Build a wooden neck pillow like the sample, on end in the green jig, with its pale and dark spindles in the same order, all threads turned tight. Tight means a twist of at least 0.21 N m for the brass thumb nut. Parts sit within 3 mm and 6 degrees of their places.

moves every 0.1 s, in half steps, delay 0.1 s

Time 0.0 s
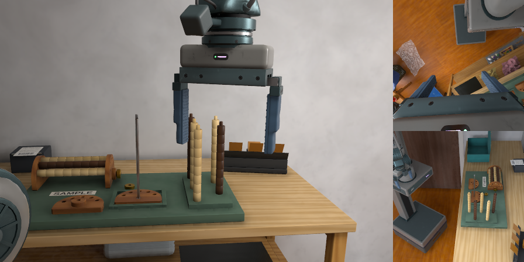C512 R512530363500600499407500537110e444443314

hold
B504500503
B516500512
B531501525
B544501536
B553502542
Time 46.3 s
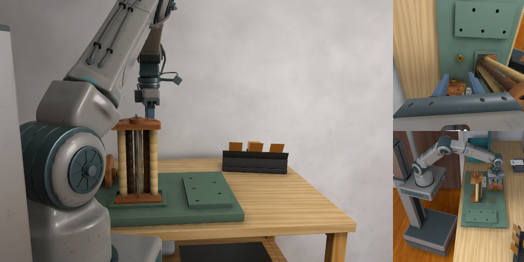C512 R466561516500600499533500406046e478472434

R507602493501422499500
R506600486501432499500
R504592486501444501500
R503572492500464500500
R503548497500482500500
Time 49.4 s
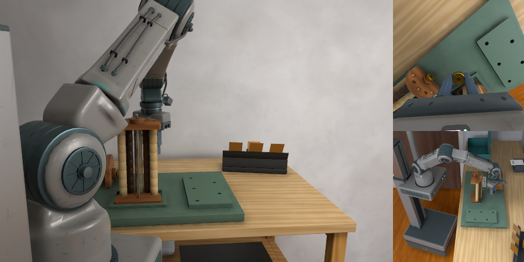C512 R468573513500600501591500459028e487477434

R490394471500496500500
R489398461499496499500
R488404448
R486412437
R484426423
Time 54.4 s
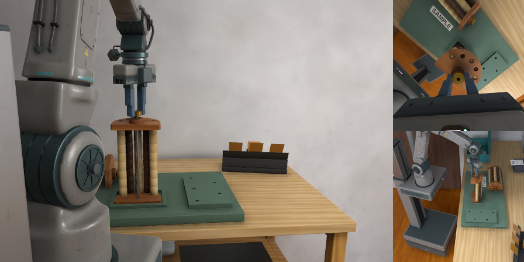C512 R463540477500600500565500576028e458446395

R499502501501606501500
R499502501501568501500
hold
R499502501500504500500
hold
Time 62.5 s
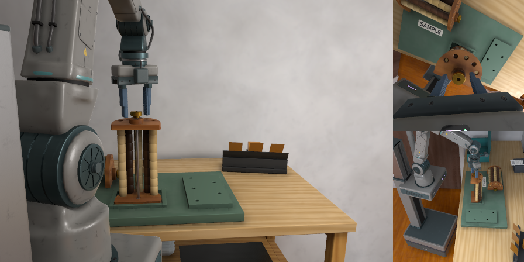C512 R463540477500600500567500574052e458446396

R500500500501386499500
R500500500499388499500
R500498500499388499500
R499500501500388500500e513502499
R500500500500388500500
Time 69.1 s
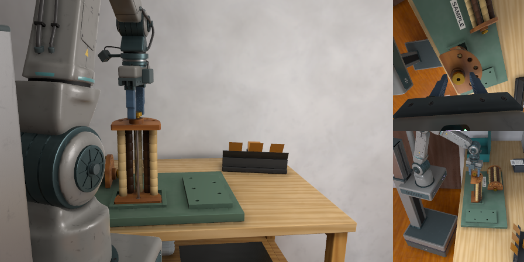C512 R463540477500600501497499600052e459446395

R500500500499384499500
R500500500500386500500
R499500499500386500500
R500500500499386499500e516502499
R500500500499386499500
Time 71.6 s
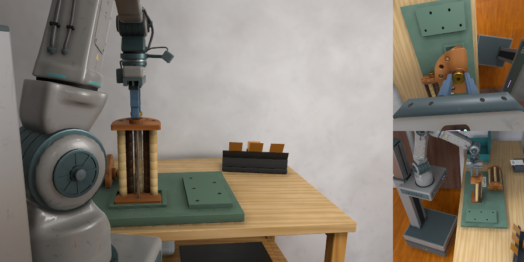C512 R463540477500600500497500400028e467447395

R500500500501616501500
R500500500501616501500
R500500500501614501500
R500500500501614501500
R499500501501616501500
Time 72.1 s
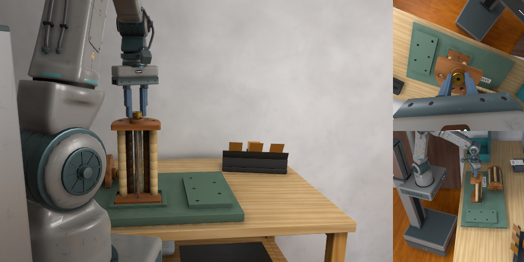C512 R463540477500600500410500456028e463447395

R497500500500616500500
R499500499501614501500
R499500499501614501500
R499500499501616501500
R499500501501616501500
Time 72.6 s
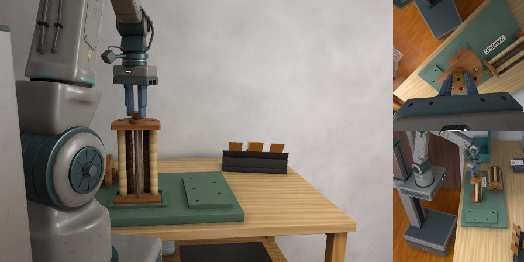C512 R463540477501600500426500567028e460446395

R499500501501616501500
R499500501501616501500
R499500501501614501500
R497500500503614503500e500498497
R499500499503616503500
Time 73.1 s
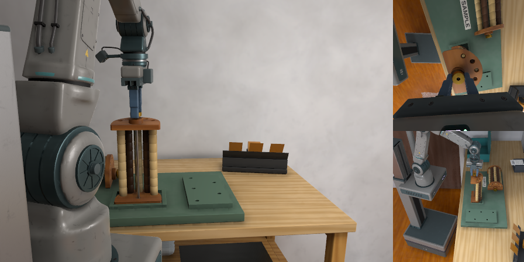C512 R462540477500600500524500597028e458446396

R500500500501616501500
R499500501500616500500
R499500501500614500500
R500500500501606501500
R500500500501568501500
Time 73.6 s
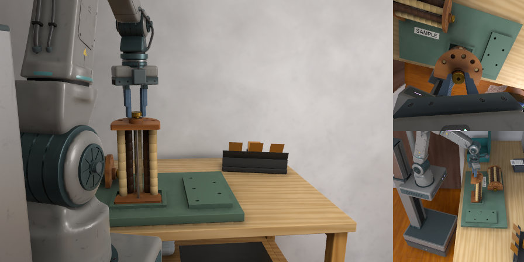C512 R463541477500600500596500527028e456446396

hold
R499500501500504500500
hold
R500500500
R500500500501500501510
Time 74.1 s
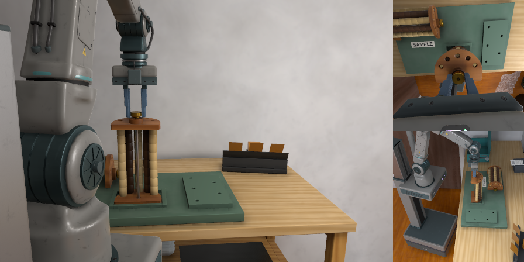C512 R463541477501600500599500516028e456446396

R500500500501500501509
hold
hold
R500500500500492500515
R500500500499452499500
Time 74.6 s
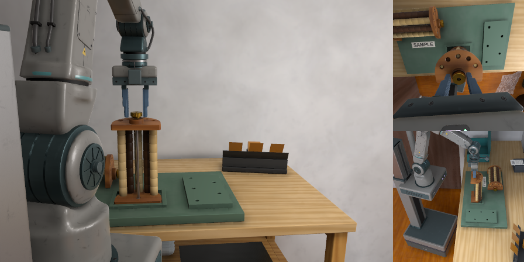C512 R462541477500600500598500518052e456446396

R501500499499408499500
R500500500500388500500
R500500500500384500500
R500500500500382500500
R501500499500382500500
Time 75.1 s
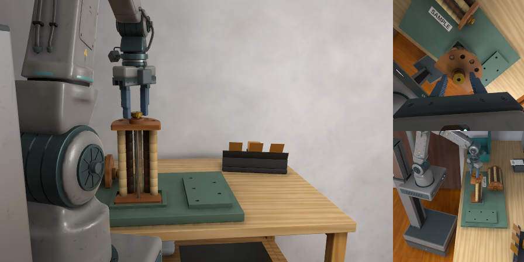C512 R463541477500600500549500587052e457446396

R501500499501384499500
R500500500501384499500
R499500501499384499500e514502501
R499500501499384499500
R501500501500384500500
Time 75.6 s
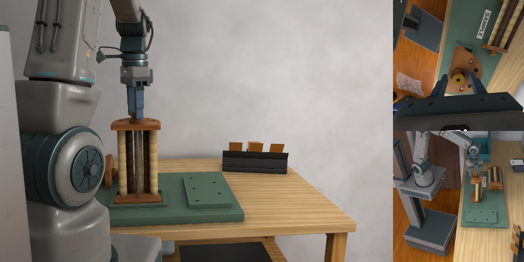C512 R463541477500600500436500577052e460446395

R499500499500382500500
R500500500499384499500
R500500500499384499500
R500500500500384500500
R501500499500384500500
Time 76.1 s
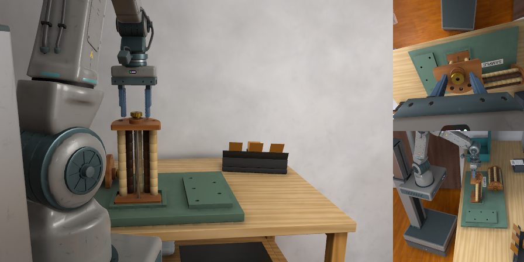C512 R462541477500600500402500479052e462446396

R501500499500382497500
R500500500500382497500e517502498
R500500500500384500500
R503500500500384500500
R500500500499384499500
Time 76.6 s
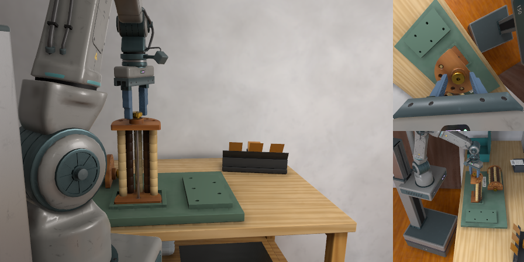C512 R463541477500600501475501403052e466447395

R499500499499384499500
R500500500500384500500
R500500500500392500460
R500500500500432500460
R500500500500476500466
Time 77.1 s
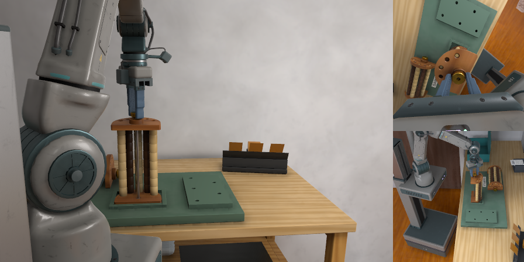C512 R463541477500600500563500423028e470448395

hold
R500500500500508500500
R500500500500550500500
R500500500500594500500
R500500500500614500500
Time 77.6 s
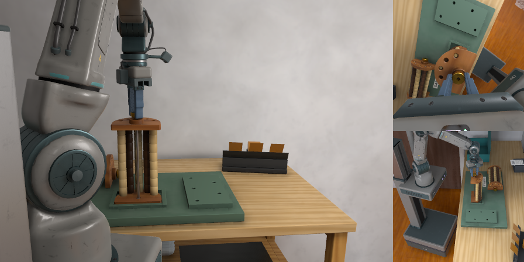C512 R463541477500600500534500406028e468447395

R500500500500618500500
R500500500501620501500
R500500500501618501500
R500500500501618501500
R500500500500618500500
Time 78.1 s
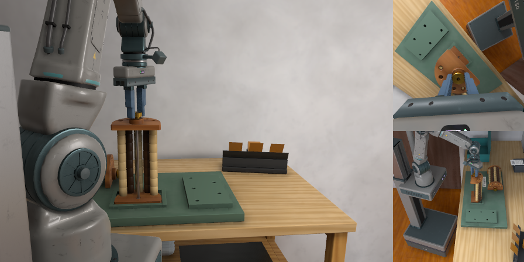C512 R463541477500600500431500428028e464447395

R499500499500618500500
R499500499501620501500
R499500499501620501500
R499500501500618503500
R499500501500618503500
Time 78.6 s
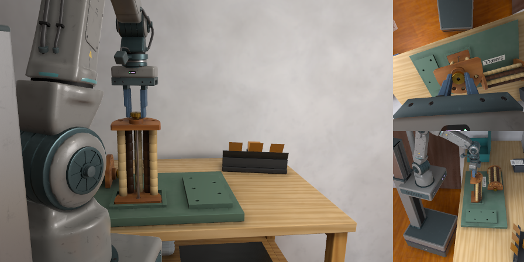C512 R463541477501600500405500531028e461446396

R497500500501618501500
R499500499501618501500
R499500499501618501500
R499500501501612501500
R499500501501604501500
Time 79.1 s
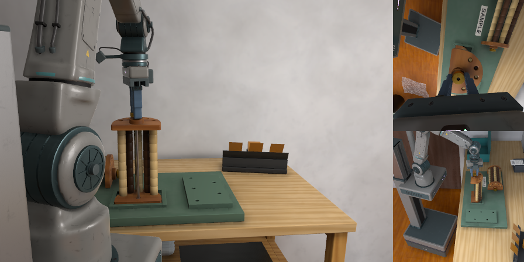C512 R463541477501600500474501596028e459446396

R499500501501596501500e501500499
R500500500501586501500
R500500500501574501500
R497500500501560501500
R497500500501534501500
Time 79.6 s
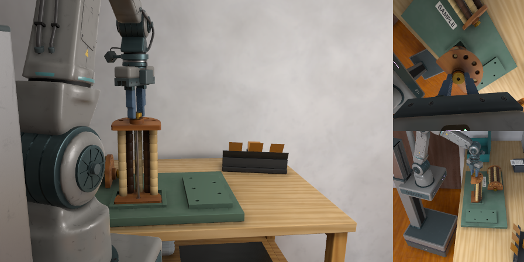C512 R463541477500600500554500584028e458446396

R500500500500514500500
R500500500500504500500
hold
R500500500500502500517
hold
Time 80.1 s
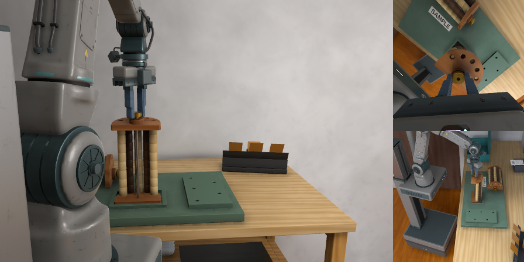C512 R463541477500600500558500581028e458446396

hold
hold
R501496499
R501478499
R500456494500500500540
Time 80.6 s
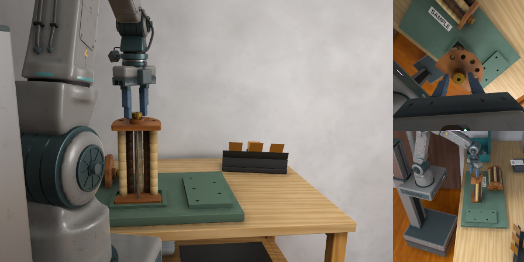C512 R463540477500600500559500581045e458446396

R497440473500500500540
R494434449500500500540
R490440423500500500532
R489452410
R490470423
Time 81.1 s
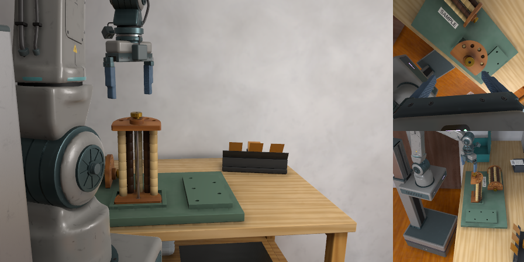C512 R461523462500600501559499581110e452442376

R493482447
R498492474
hold
hold
hold
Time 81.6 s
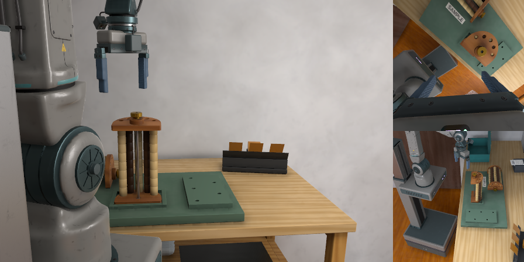C512 R460521454500600500559500581110e450442368

hold
hold
hold
hold
hold
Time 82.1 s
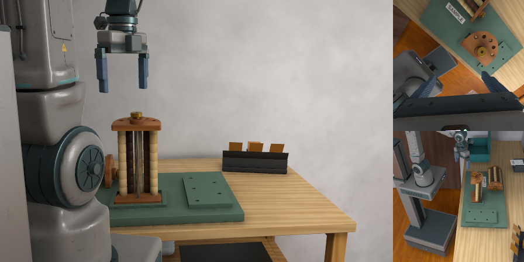C512 R460521454500600500559500581110e450442369

hold
hold
hold
hold
hold
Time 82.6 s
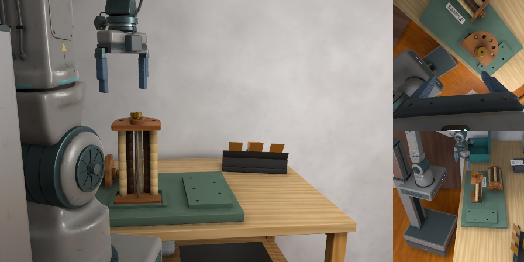C512 R460521454500600500559500581110e450442369

done
